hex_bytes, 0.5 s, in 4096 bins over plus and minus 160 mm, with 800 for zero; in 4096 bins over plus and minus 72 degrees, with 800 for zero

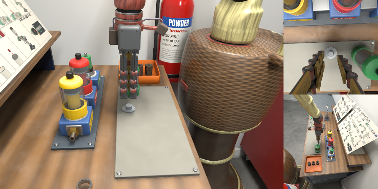R -27 299 512, -1 100 0, -8 0 100, 32. Camera 1242, 2 53 85, 100 -3 0

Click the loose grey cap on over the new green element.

7FC807A2A800800800C1F
